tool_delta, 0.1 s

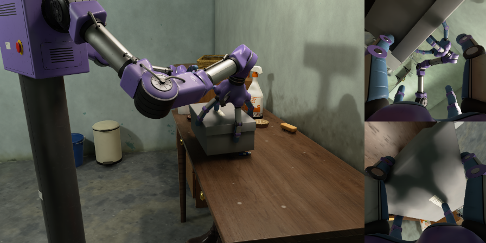R 161 379 1216, -16 92 36, -27 -39 88, 176, tips 0 -108 179, 115 -3 176, 1 88 181, -101 -4 179. L 50 304 1413, 26 14 -96, 97 -2 26, 195, tips 0 110 179, 110 0 179, 0 -110 179, -110 0 179. Camera 516, -1 30 95, 100 2 0

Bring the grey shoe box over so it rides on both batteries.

R476501499500498502485t500509503i482501506m500496501r518502503 L498515505490494510500i486501505
